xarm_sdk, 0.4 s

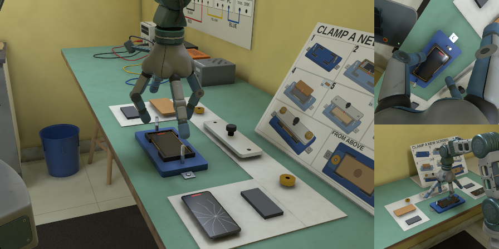R 486 -36 82, 2 6 -100, 87 -49 -1, 72, tips 0 -46 159, 121 0 140, 0 45 159, -121 0 140. Base. Camera -73 -592 387, 69 61 -39, 67 -74 2
arm.set_servo_cartesian([485.7, -35.6, 82.4, -179.5, -3.7, 60.8])
arm.set_gripper_position(381)
arm.move_thumb(0.0, -45.8, 158.6)
arm.move_index(121.5, 0.0, 140.4)
arm.move_middle(0.0, 45.1, 158.8)
arm.move_ring(-121.4, 0.0, 140.4)
base.move(0.0, 0.0, 0.0)

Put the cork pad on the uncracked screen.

arm.set_servo_cartesian([485.6, -35.6, 82.3, -179.5, -3.7, 60.8])
arm.set_gripper_position(850)
arm.move_thumb(0.0, -92.8, 157.7)
arm.move_index(93.7, 0.0, 157.3)
arm.move_middle(0.0, 93.7, 157.8)
arm.move_ring(-93.7, 0.0, 157.3)
